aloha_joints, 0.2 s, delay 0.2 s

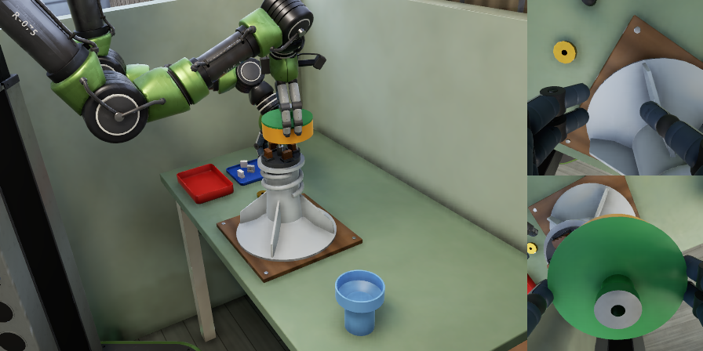R joints -30 23 89 38 -97 117, 513 104 341, 0 0 -100, 22 -97 0, 100, tips 0 -57 145, 12 59 147, -12 59 147. L joints 18 -5 92 33 -62 121, 472 289 142, 0 0 -100, 85 -53 0, 42, tips 0 30 145, 12 -29 146, -12 -29 147. Torso joints 758. Base. Camera 580 -921 759, -11 87 -47, 99 8 -8
[0.305, -0.087, 1.602, 0.580, -1.086, 2.115, 0.33, 0.000, 0.030, 0.145, 0.012, -0.029, 0.146, -0.012, -0.029, 0.147, -0.519, 0.405, 1.553, 0.670, -1.686, 2.036, 0.79, 0.000, -0.057, 0.145, 0.012, 0.059, 0.147, -0.012, 0.059, 0.147, 0.758, 0.000, 0.000, 0.000]

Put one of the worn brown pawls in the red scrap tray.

[0.184, 0.032, 1.808, 0.598, -1.473, 2.140, 0.33, 0.000, 0.029, 0.145, 0.012, -0.029, 0.146, -0.012, -0.030, 0.147, -0.402, 0.272, 1.504, 0.559, -1.356, 2.190, 0.67, 0.000, -0.039, 0.146, 0.012, 0.044, 0.148, -0.012, 0.043, 0.148, 0.758, 0.000, 0.000, 0.000]
